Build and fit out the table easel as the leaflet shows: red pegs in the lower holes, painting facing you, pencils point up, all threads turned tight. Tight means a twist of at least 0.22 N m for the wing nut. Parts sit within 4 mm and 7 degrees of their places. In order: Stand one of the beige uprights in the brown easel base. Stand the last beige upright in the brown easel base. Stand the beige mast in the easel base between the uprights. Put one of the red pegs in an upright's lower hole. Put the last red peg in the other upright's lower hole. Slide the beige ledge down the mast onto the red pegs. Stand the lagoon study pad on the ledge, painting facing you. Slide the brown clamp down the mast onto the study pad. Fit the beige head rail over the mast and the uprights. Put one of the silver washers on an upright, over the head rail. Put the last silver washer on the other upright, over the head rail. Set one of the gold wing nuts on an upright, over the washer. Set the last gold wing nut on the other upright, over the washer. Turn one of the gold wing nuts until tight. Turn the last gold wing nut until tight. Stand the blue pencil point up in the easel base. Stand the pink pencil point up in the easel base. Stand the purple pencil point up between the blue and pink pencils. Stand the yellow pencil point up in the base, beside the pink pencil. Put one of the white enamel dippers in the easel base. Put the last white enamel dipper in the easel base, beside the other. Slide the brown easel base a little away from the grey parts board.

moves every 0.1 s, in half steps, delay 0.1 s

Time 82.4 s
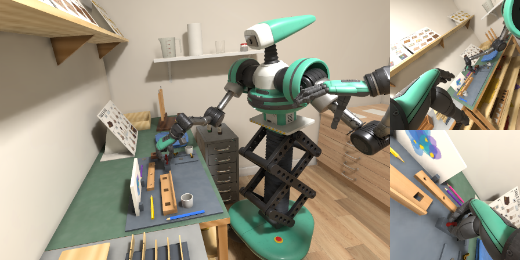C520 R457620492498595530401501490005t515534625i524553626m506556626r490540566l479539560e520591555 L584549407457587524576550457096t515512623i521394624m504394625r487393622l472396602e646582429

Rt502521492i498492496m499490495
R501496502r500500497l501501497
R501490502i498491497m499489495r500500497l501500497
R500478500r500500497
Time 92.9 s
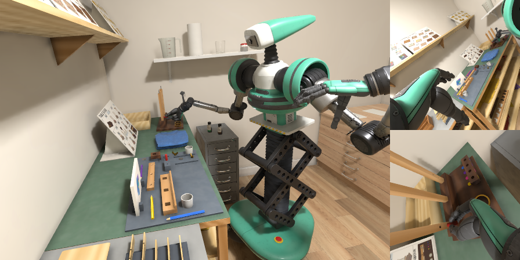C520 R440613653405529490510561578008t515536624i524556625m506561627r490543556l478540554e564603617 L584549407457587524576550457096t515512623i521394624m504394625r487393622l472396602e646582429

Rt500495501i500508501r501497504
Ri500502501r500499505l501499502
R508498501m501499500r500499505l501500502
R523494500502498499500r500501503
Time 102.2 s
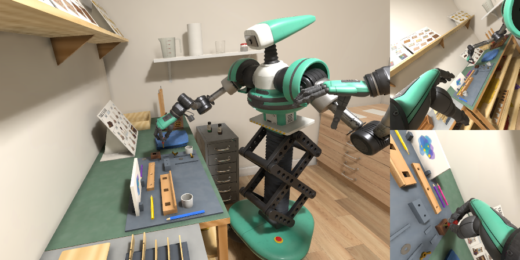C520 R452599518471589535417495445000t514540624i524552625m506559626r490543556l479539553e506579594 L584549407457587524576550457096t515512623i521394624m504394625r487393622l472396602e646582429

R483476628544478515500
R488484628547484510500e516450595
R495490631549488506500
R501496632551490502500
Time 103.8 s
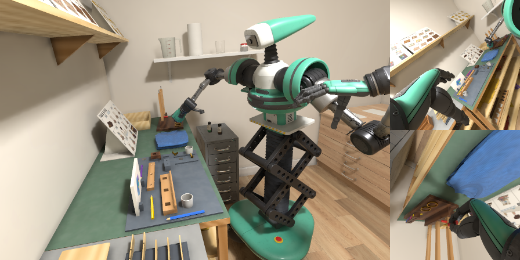C520 R465601621469501595458590485000t514540624i524552625m506559626r490543556l479539553e527545642 L584549407457587524576550457096t515512623i521394624m504394625r487393622l472396602e646582429

R534516629556500451500
R527510627556498451500
R519506623556494451500
R512500616556492451500
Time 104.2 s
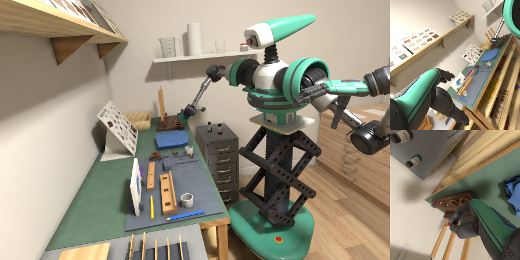C520 R471603647464475590490597523000t514540624i524552625m506559626r490543556l479539553e531541644 L584549407457587524576550457096t515512623i521394624m504394625r487393622l472396602e646582429

R501496609556488451500
R492490603557486453500
R482490596556482451500
R475490586553480451500
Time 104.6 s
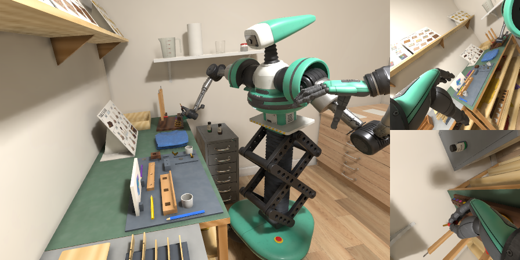C520 R469601670442456569519575564000t514540624i523551625m506559626r490543556l479539553e532540645 L584549407457587524576550457096t515512623i521394624m504394625r487393622l472396602e646582429

R467492577552478449500
R463494570550476450500
R458502564548474447500
R456508558545472447500
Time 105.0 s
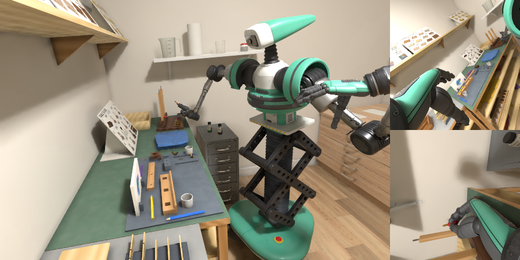C520 R462600682421458545527543586000t514540624i523551625m506559626r490543556l479539553e532541645 L584549407457587524576550457096t515512623i521394624m504394625r487393622l472396602e646582429

R454516552543470443500
R456522548540470443500
R459530543535472444500
R466534538529474446500
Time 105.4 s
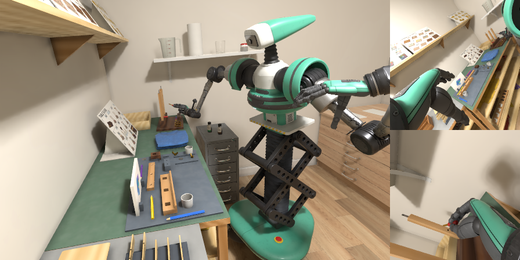C520 R451605693402486516516501599000t514540624i523551625m506559626r490543556l479539553e533544645 L584549407457587524576550457096t515512623i521394624m504394625r487393622l472396602e646582429

R474534532523478453500
R481528524517482460500
R488524517513488470500
R494516512507492480500
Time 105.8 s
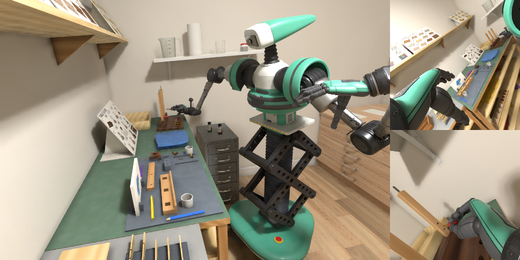C520 R447611697401511503502485599000t514540624i523551625m506559626r490543556l479539553e533545645 L584549407457587524576550457096t515512623i521394624m504394625r487393622l472396602e646582429

R498510507502496489500
R500502503
hold
R499500498500500500500
R500500500
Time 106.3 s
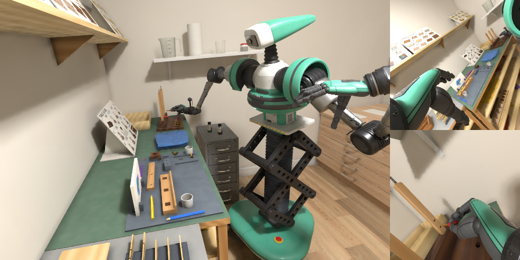C520 R446613699402517501498483598000t514540624i523551625m506559626r490543556l479539553e533545645 L584549407457587524576550457096t515512623i521394624m504394625r487393622l472396602e646582429

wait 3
R498500497501496504500
R495500496500494507500
R495502496499494508500
R493500498499496506500
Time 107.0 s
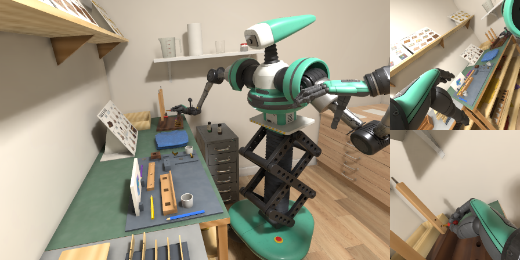C520 R446613698401515499496482598000t514540624i523551625m506559626r490543556l479539553e533547645 L584549407457587524576550457096t515512623i521394624m504394625r487393622l472396602e646581429

hold
hold
hold
hold
hold
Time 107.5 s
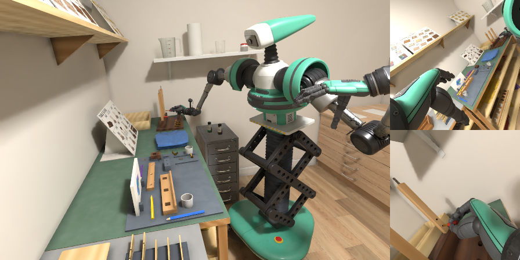C520 R445613698401513497495483598000t514540624i523551625m506559626r490543556l479539553e533548644 L584549407457587524576550457096t515512623i521394624m504394625r487393622l472396602e646581429

R500498500501498502500
R500498500503496500500
R500500500504496499500
R498500501506496501500
hold
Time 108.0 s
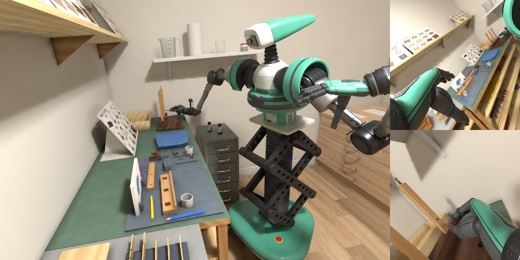C520 R445613698401513495493481598000t514540624i523551625m506559626r490543556l479539553e533549644 L584549407457587524576550457096t515512623i521394624m504394625r487393622l472396602e646581429

R496498501
R494498499
R494498499
R493500500
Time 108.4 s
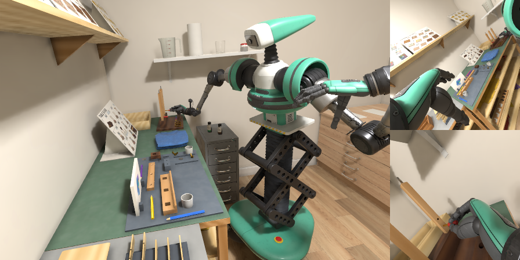C520 R444613698401512495492479598000t514540624i523551625m506559626r490543556l479539553e533550644 L584549407457587524576550457096t515512623i521394624m504394625r487393622l472396602e646582429

R487500500
R500500500
hold
hold
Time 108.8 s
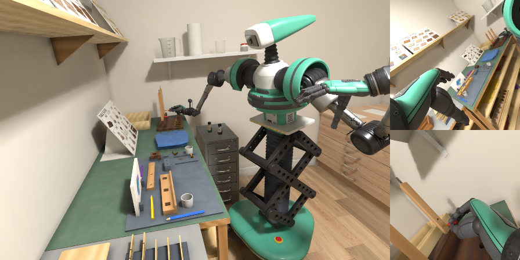C520 R443613698401512495492479598000t514540624i523551625m506559626r490543556l479539553e533551644 L584549407457587524576550457096t515512623i521394624m504394625r487393622l472396602e646582429

hold
R502498499
hold
hold
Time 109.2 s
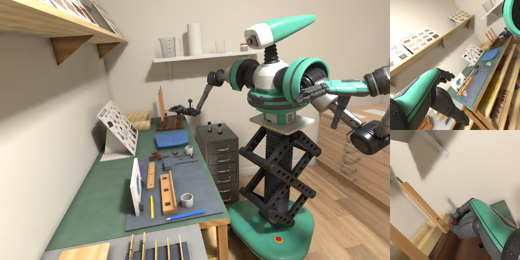C520 R444613698401512495492480598000t514540624i523551625m506559626r490543556l479539553e533550644 L584549407457587524576550457096t515512623i521394624m504394625r487393622l472396602e646582429

R502500499
R504500499500502497500
R505498496499508496500
R503496498499510496500
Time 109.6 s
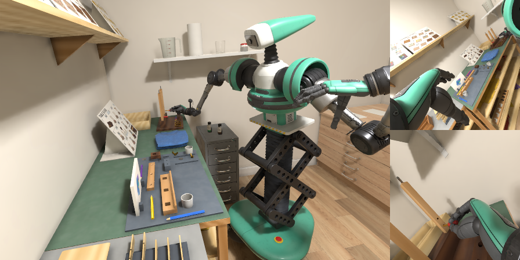C520 R444613698401513497494480598000t514540624i523551625m506559626r490543556l479539553e533548644 L584549407457587524576550457096t515512623i521394624m504394625r487393622l472396602e646582429

R501496494499510496500
R500498497501508494500
R500498497502506496500
R500500497500504497500
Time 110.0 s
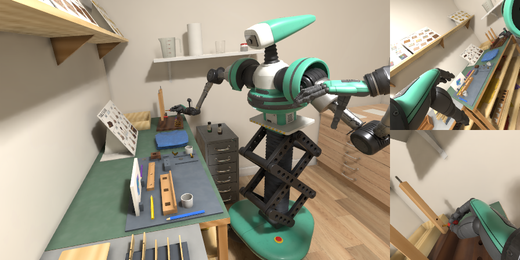C520 R445613697401516502499479598000t514540624i523551625m506559626r490543556l479539553e533546645 L584549407457587524576550457096t515512623i521394624m504394625r487393622l472396602e646581429

hold
R500498500500502500500
hold
hold
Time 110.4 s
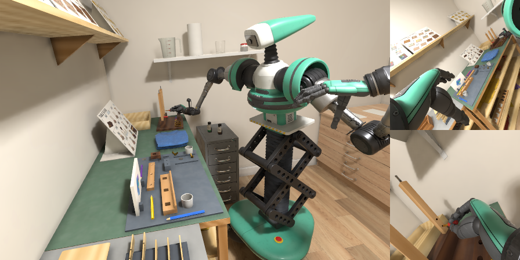C520 R445612697402517504501479598000t514540624i523551625m506559626r490543556l479539553e533545645 L584549407457587524576550457096t515512623i521394624m504394625r487393622l472396602e646581429

hold
R500500500
R497500500500502500500
R496500501
R494500499
R494500499
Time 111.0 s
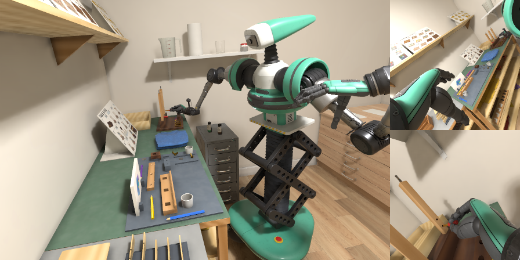C520 R444612697402517505502479598000t514540624i523551625m506559626r490543556l479539553e533546645 L584549407457587524576550457096t515512623i521394624m504394625r487393622l472396602e646581429

R493498500
R493498500
R490500500
R489500498
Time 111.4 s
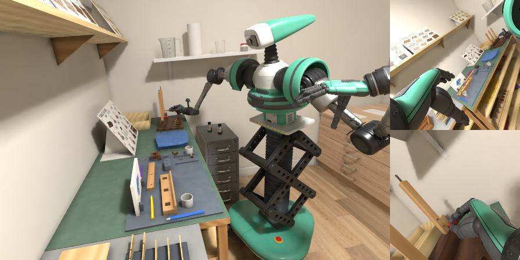C520 R443612697402517505502479598000t514540624i523551625m506559626r490543556l479539553e532546644 L584549407457587524576550457096t515512623i521394624m504394625r487393622l472396602e646581429

R487500500
R487498500
R487498500
R489500498
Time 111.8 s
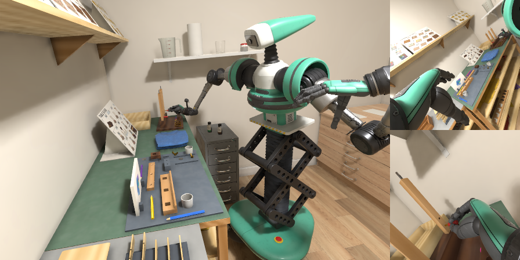C520 R440612697402517505502479598000t514540624i523551625m506559626r490543556l479539553e532548644 L584549407457587524576550457096t515512623i521394624m504394625r487393622l472396602e646582429

R489500498
R489500498
R487498500
R490500500
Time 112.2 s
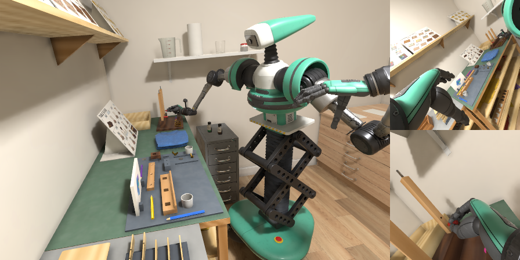C520 R438612697402517505502479598000t514540624i523551625m506559626r490543556l479539553e532549644 L584549407457587524576550457096t515512623i521394624m504394625r487393622l472396602e646581429

R493500500
R497500500
hold
hold
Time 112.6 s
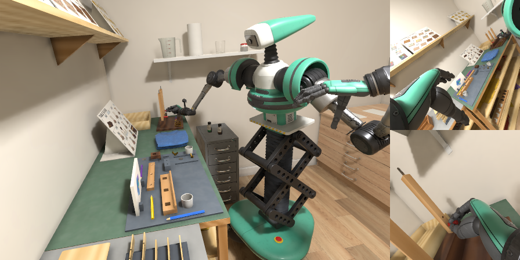C520 R436613697402517505502479598000t514540624i523551625m506559626r490543556l479539553e531551643 L584549407457587524576550457096t515512623i521394624m504394625r487393622l472396602e646582429

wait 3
Rt501507497i499497499m500495498
Rt500501500i500499500m500499500
Rt500499500i500501500m500501500
Rt500499500i500502500m500502500
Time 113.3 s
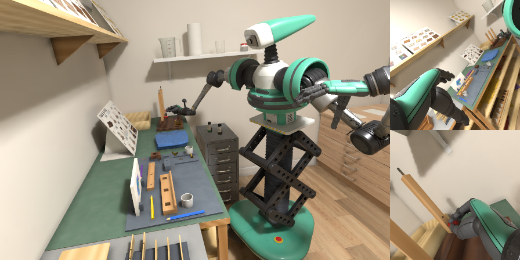C520 R436612697402517505502479598002t514538624i524551626m506560626r490543556l479539553e532551643 L584549407457587524576550457096t515512623i521394624m504394625r487393622l472396602e646581429

Rt500499500i500503500m500502500
Rt500498500i500504500m500502500
Rt501492500i500514500m500508499r500500503l500500502
Rt501492500i500515500m500507499r500499504l500500503
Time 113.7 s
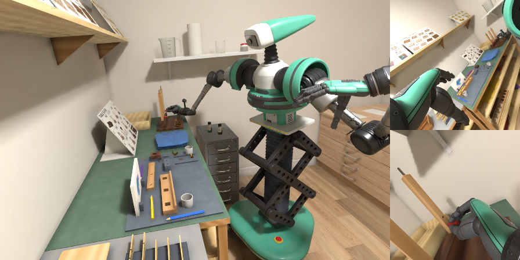C520 R436612697402517505502479598006t514537624i523554625m506563626r490543556l479539553e531551643 L584549407457587524576550457096t515512623i521394624m504394625r487393622l472396602e646581429

Ri500509500m500503500r500498507l500499503
Ri500501500m501498500l500500502
R504492502500500503500m501496500r499500503l500500502
R508478504501500504500r500500502
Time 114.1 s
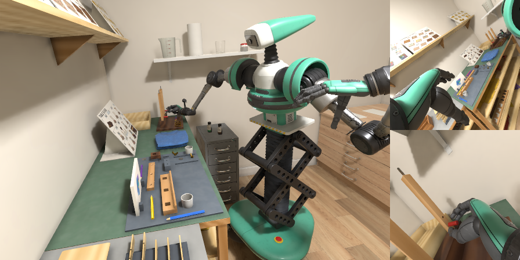C520 R436612697402517505502479598022t514530624i524566625m506567625r490541563l479538557e532550643 L584549407457587524576550457096t515512623i521394624m504394625r487393622l472396602e646582429

R516456508500498507500r500500502l501500502
R521434512503498510500
R528412511502496516500r500500502
R532390509501494522500l500501501
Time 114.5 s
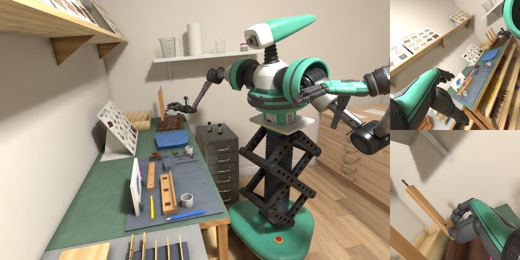C520 R440603698401511505502479598020t514529624i523565625m507565625r490541565l479538559e533540645 L584549407457587524576550457096t515512623i521394624m504394625r487393622l472396602e646582429

R532376503499490526500
R530370493496488528500
R526370481491484532500
R520372470488482534500e527420490
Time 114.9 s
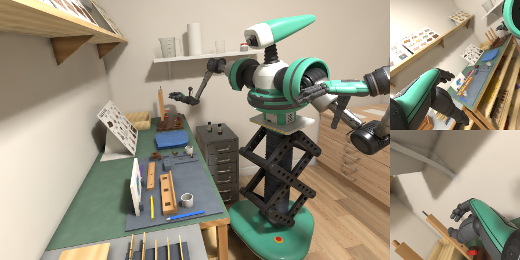C520 R446578698400494498499481598021t514529624i523565625m507565625r490541566l479539560e535521644 L584549407457587524576550457096t515512623i521394624m504394625r487393622l472396602e646581429

R515376459480478537500
R511382447472476543500
R508396437463472547500
R501414432455472551500
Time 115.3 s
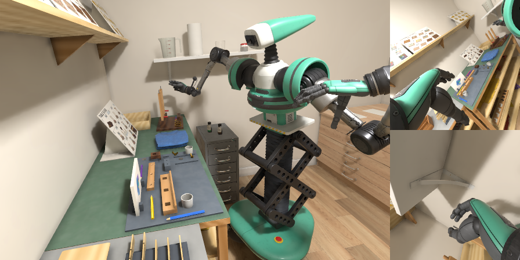C520 R450552689407466487488495599021t514529624i523565625m507565625r490541566l479539560e542508642 L584549407457587524576550457096t515512623i521394624m504394625r487393622l472396602e646581429

R497434432448472551500
R492452436444476549500
R490468440442478546500
R485482444441480544500
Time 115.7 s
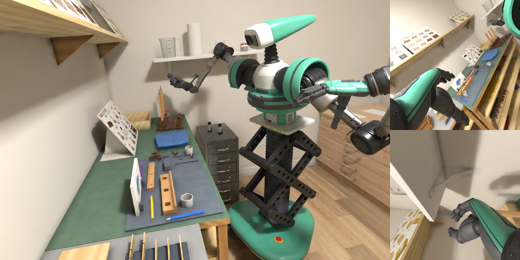C520 R450539676426433492468524592021t514529624i523565625m507565625r490541566l479539560e547507643 L584549407457587524576550457096t515512623i521394624m504394625r487393622l472396602e646581429

R481490444441480544500
R478498444439482543500
R475504446438482541500
R471508444437484539500
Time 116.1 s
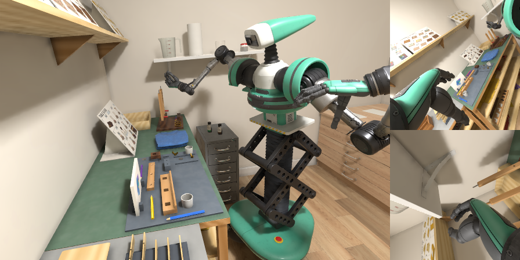C520 R447536665448416516447546571021t514529624i523565625m507565625r490541566l479539560e547515646 L584549407457587524576550457096t515512623i521394624m504394625r487393622l472396602e646581429

R466510438436484538500
R463512433434484539500
R457512429435482536500
R455512426435482536500
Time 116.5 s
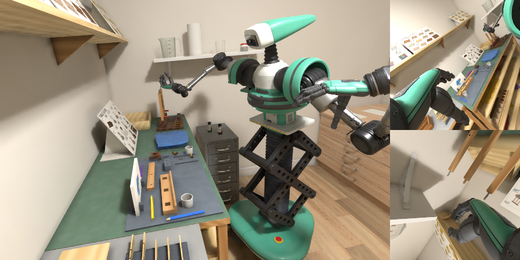C520 R441539654467420550426555539021t514529624i523565625m507565625r490541566l479539560e540527647 L584549407457587524576550457096t515512623i521394624m504394625r487393622l472396602e646581429

R453510417433482535500
R451508411433482535500
R449506401434480532500
R447504392434480532500
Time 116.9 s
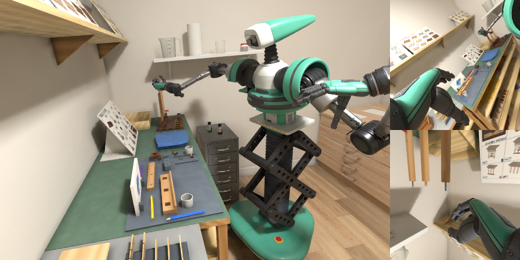C520 R432542638476444579411545505021t514529624i523565625m507565625r490541566l479539560e529539643 L584549407457587524576550457096t515512623i521394624m504394625r487393622l472396602e646581429

R448502384434478529500
R450502380435478526500
R455500376436478525500e439544441
R457498372440480523500e439536435
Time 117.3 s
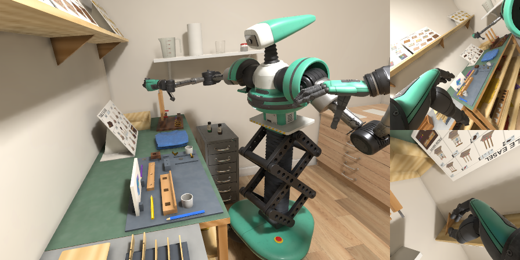C520 R422544615471480593406523475021t514529624i523565625m507565625r490541566l479539560e517551632 L584549407457587524576550457096t515512623i521394624m504394625r487393622l472396602e646581429

R463496370443480520500e444534432
R470498370445480516500
R476500371448480514500
R479500368450480513500
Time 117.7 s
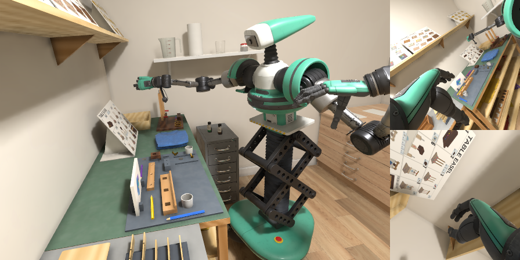C520 R415545592460510591408500460021t514529624i523565625m507565625r490541566l479539560e508556622 L584549407457587524576550457096t515512623i521394624m504394625r487393622l472396602e646582429

R485502369452482509500
R492506369455482506500
R499510368455484503500e477516425
R505512369457484502500e481514427
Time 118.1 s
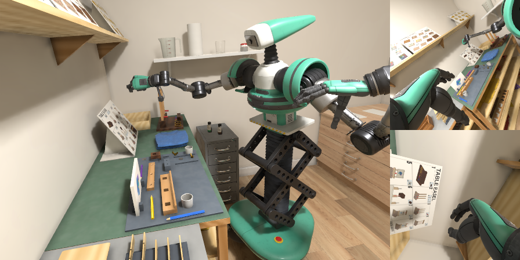C520 R412547565448536578414479453021t514529624i523565625m507565625r490541566l479539560e501561606 L584549407457587524576550457096t515512623i521394624m504394625r487393622l472396602e646582429

R509514371458486501500e486514428
R514522372460486497500
R521526374462488496500
R525532376464488495500
